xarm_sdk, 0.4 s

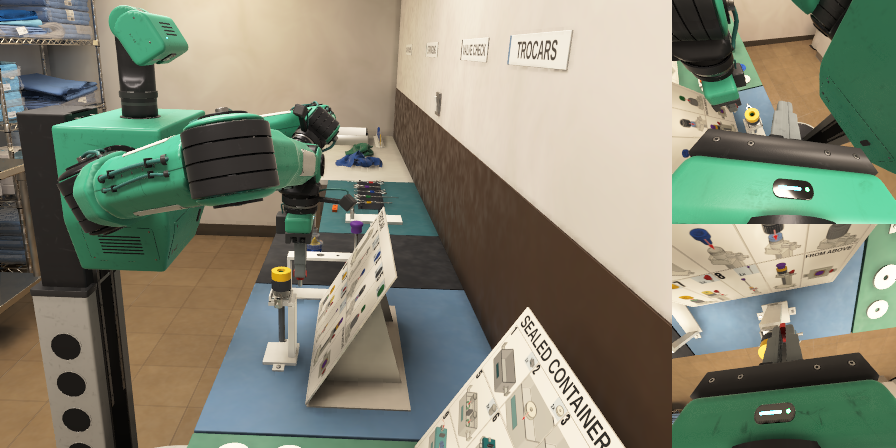R 402 -153 213, 0 1 -100, 0 -100 -1, 7. L 330 -30 350, -44 -75 -50, -86 50 0, 0. Base. Camera 487 -1124 623, -2 95 -31, 100 3 2
right.set_servo_cartesian([402.1, -153.2, 213.3, -179.7, -0.1, 0.1])
right.set_gripper_position(54)
left.set_servo_cartesian([330.1, -30.1, 349.9, 179.6, -60.2, -119.8])
left.set_gripper_position(0)
base.move(0.0, 0.0, 0.0)

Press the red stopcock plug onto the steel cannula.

right.set_servo_cartesian([358.5, -170.9, 204.9, -180.1, 0.1, 0.1])
right.set_gripper_position(0)
left.set_servo_cartesian([364.5, -68.7, 261.3, 179.9, -60.1, -119.9])
base.move(-0.2, 0.0, 0.0)
